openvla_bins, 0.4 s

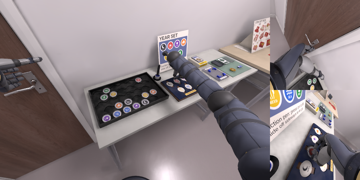R 297 -77 778, 0 69 72, 92 -29 28, 0, tips 18 36 107, 19 54 108, 7 44 75, -10 40 66, -21 39 60. L -364 -80 373, 17 -40 90, 91 -28 -30, 96, tips 15 12 123, 21 -106 124, 4 -106 125, -13 -107 122, -28 -104 102. Camera 1425, 0 -70 -72

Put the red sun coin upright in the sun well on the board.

125 129 128 128 128 128 80 126 115 129 126 142 127 128 128 128 128 128 128 128 128 128 128 128 128 128 128 128 255 128 128 128 128 128 128 128 128 128 128 128 128 128 128 128
